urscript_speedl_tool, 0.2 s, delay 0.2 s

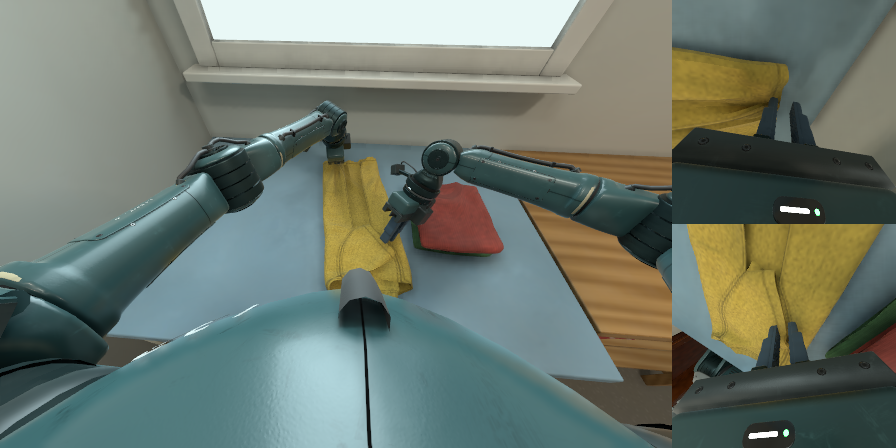R 126 441 307, -34 92 -22, 76 40 51, 13. L 3 440 622, 7 86 51, -7 -50 86, 19. Base. Head 5 52. Camera 474, 0 79 62, 100 0 0

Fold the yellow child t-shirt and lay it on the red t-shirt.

speedl(in_tool([0.004, 0.030, -0.013, -0.20, -0.01, 0.00]), a=5) # right
rq_move(224) # right
speedl(in_tool([-0.003, 0.026, 0.014, -0.23, -0.04, 0.01]), a=5) # left
rq_move(212) # left
set_base([0.000, 0.000, 0.00])
set_head([0.00, 0.00])
